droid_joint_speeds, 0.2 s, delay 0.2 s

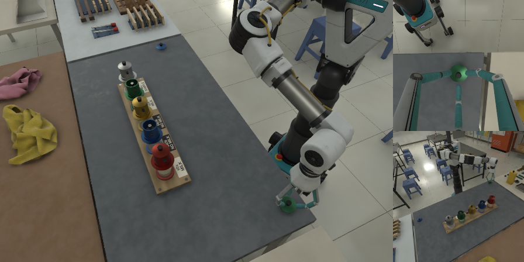R joints 90 0 -110 86 91 -70 50, 538 152 42, 0 0 -100, 81 59 0, 41, tips 0 -27 199, 23 14 200, -23 13 200. Torso joints 404. Base. Camera 998 184 860, -44 -44 -78, -69 73 -2

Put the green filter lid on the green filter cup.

[-0.02, -0.02, -0.07, -0.02, 0.00, 0.07, 0.00, 0.93, 0.000, 0.035, 0.000, -0.025, -0.016, 0.000, 0.029, -0.016, 0.000, 0.002, 0.000, 0.000, 0.00]
